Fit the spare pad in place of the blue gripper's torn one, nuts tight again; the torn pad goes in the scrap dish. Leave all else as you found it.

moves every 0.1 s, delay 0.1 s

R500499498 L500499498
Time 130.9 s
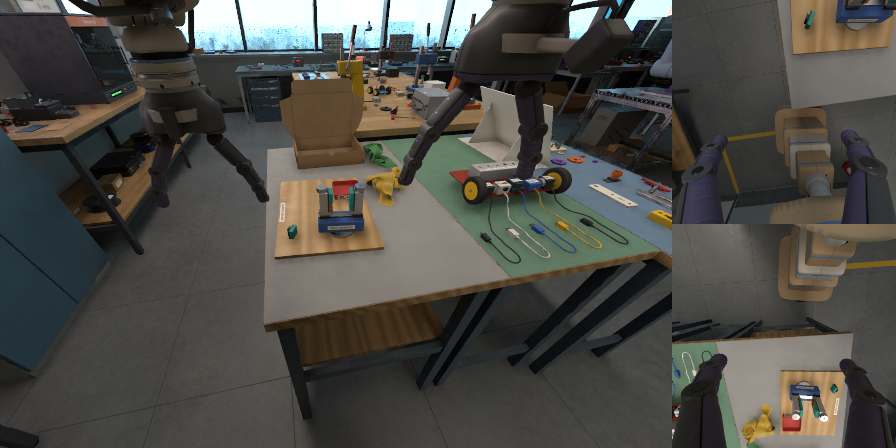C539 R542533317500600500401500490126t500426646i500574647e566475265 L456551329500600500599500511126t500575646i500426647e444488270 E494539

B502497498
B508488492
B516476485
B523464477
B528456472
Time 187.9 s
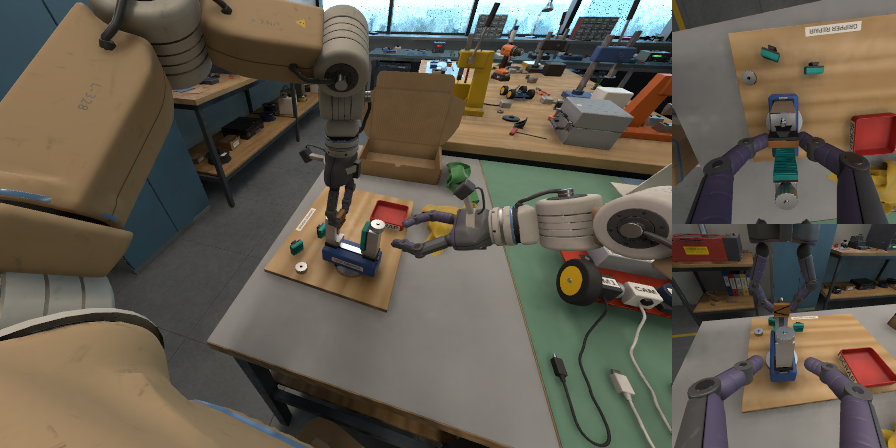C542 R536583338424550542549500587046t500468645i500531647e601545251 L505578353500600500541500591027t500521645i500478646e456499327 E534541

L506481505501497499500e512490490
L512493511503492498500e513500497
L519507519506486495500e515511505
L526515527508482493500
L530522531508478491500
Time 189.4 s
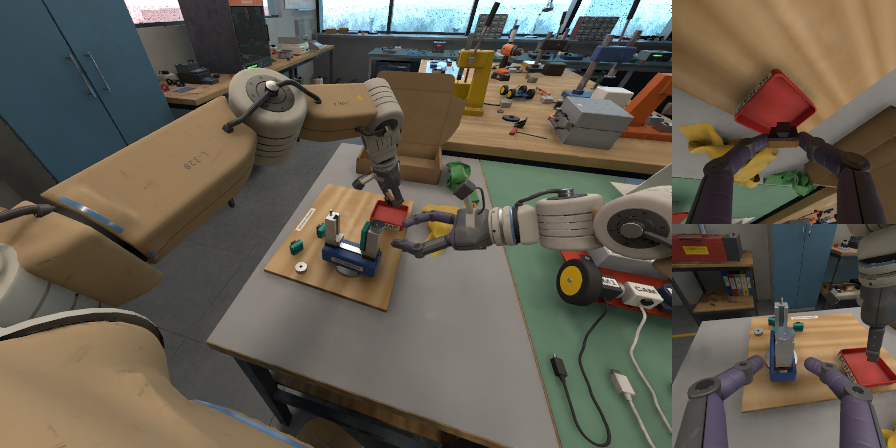C542 R536583337424550542549500587046t500468645i500531647e601545251 L541603394528588537450481584027t500521645i500478646e481530331 E534541

hold
hold
L499499497
hold
hold
hold
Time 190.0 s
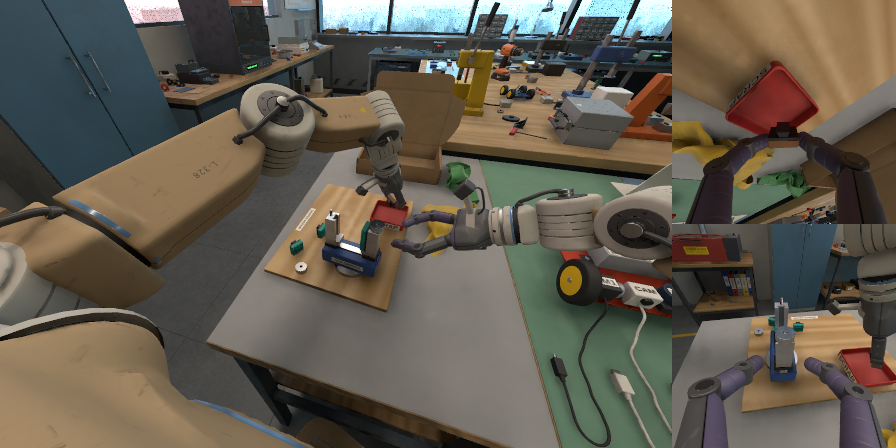C542 R536583337424550542549500587046t500468645i500531647e601545251 L542604395529588538449481584027t500521645i500478646e481531331 E534541

hold
hold
L497498497
hold
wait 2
L498507497
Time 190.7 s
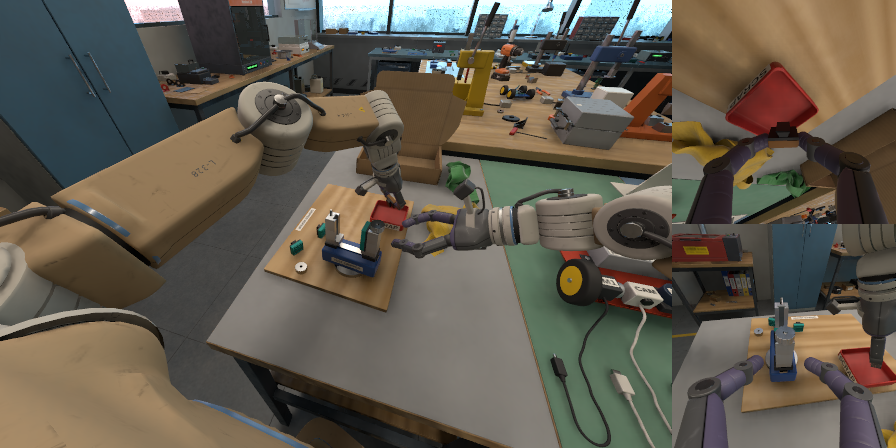C542 R536583337424550542549500587046t500468645i500531647e601545251 L542604394529588538449480584027t500521645i500478646e480531331 E534541

L498516497
L498519497
L498516497
L498511497
L498507497t500485495i500523491
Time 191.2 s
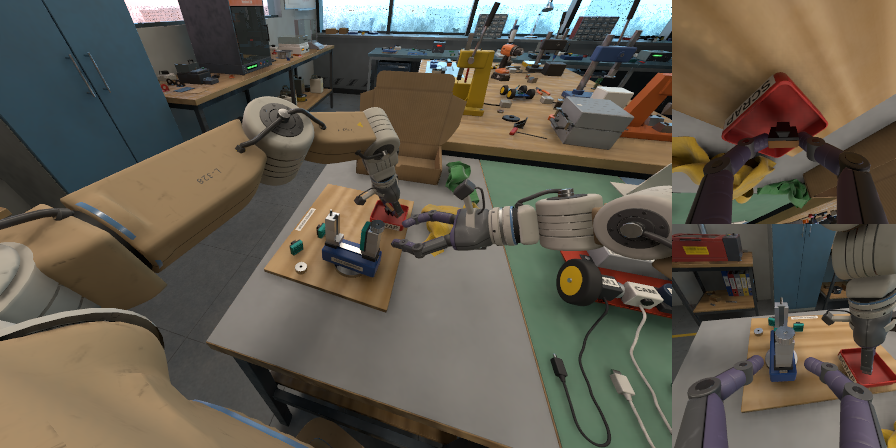C542 R536583337424550542549500587046t500468645i500531647e601545251 L541612394529588538449481584027t500521645i500478646e480536332 E534541

L499502498t500495499i500508498
Lt500501500i500499500
Lt500503500i500497500
Lt500504500i500495500
Lt500506500i500494500
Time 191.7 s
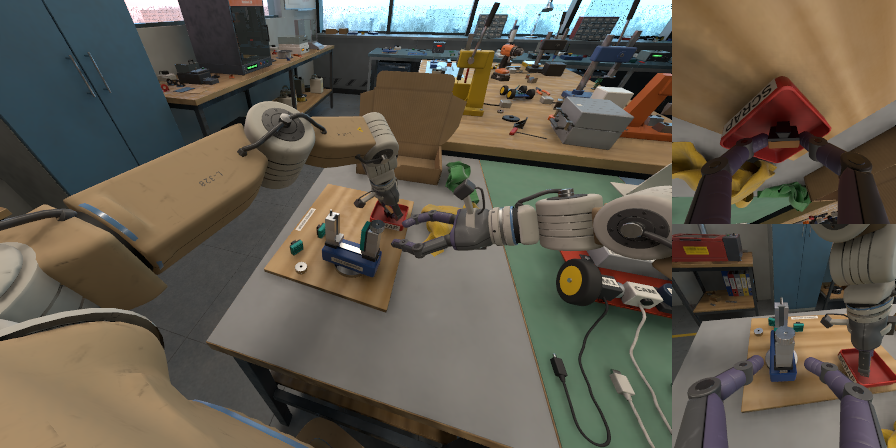C542 R536583337424550542549500587046t500468645i500531647e601545251 L541613394529588538449481584034t500525646i500475646e481537332 E534541

hold
hold
hold
hold
L498487497
L497475497500501501500i500500501
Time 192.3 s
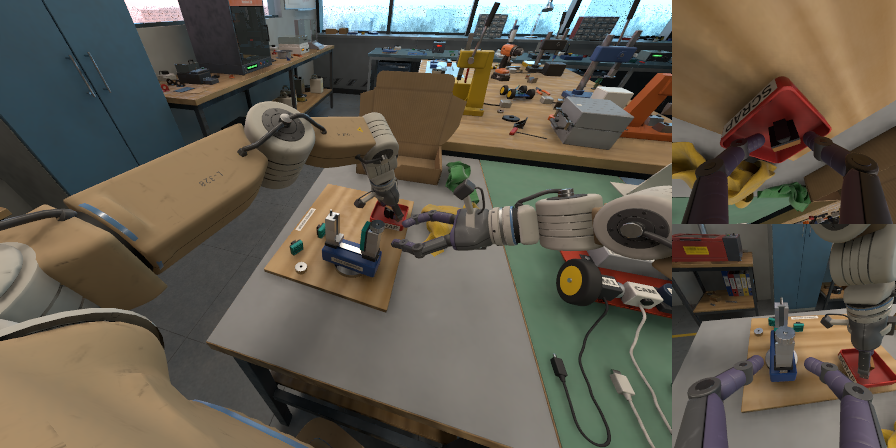C542 R536583337424550542549500587046t500468645i500531647e601545251 L541610394529588538449480584043t500530646i500470646e480536332 E534541

L494461495500505503500
L490452492500510507500
L486446491499514509500
L483445490499516511500
L478446487499518511500
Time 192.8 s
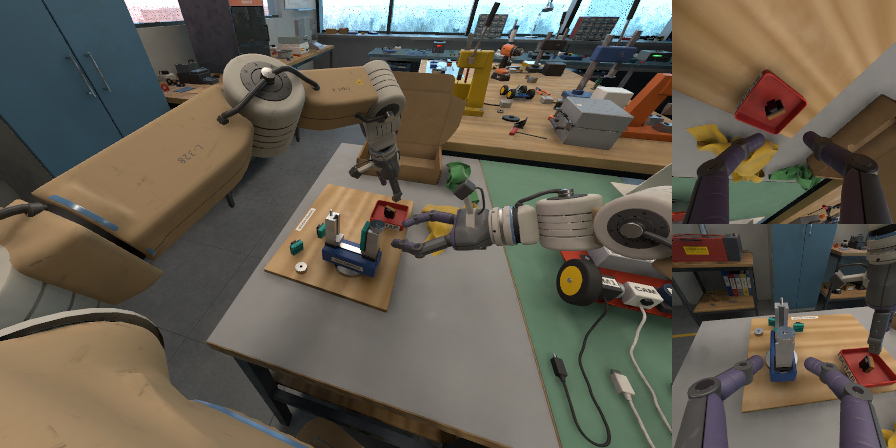C542 R536583337424550542549500587046t500468645i500531647e601545251 L535585391524592532471475593044t500530646i500470647e479520329 E534541

L473452483498520512500
L463462478497521512500
L456475475497521511500
L449489472497520510500
L448500472496519510500
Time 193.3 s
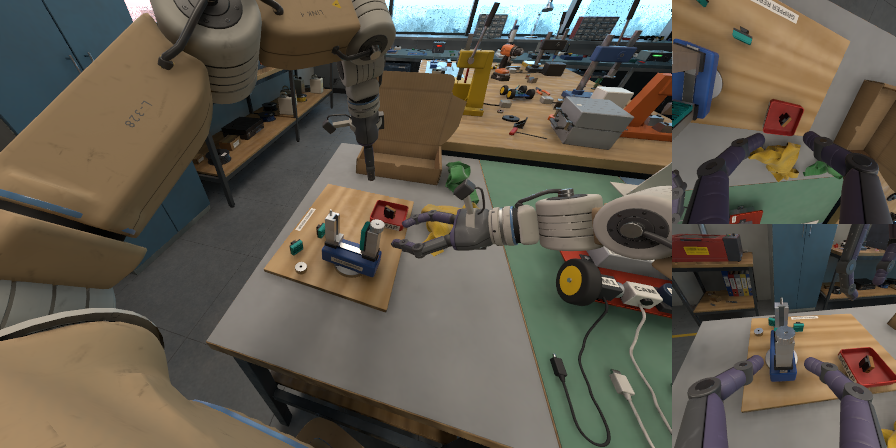C542 R536583337424550542549500587046t500468645i500531647e601545251 L515572380516596521510477597043t500530646i500470647e465504328 E534541

L449510472495520510500
L451518473495520509500
L456527475495520508500
L459534477495520508500e472508506
L463538479495519507500e478514508
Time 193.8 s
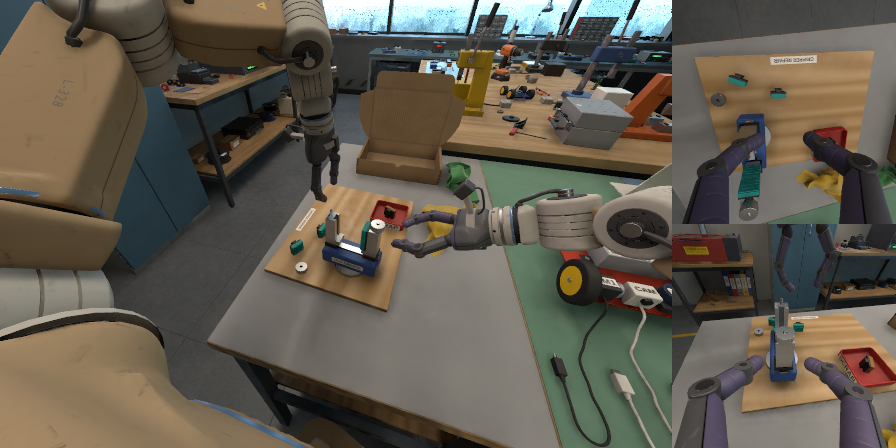C542 R536583338424550542549500587046t500468645i500531647e601545251 L494583369508599510543487589043t500530646i500470647e444503330 E534541

L465539479495519506500e479521510
L467539481495518506500
L471536483495516505500
L480529487496511503500e491521508
L488521492498507502500e495518507
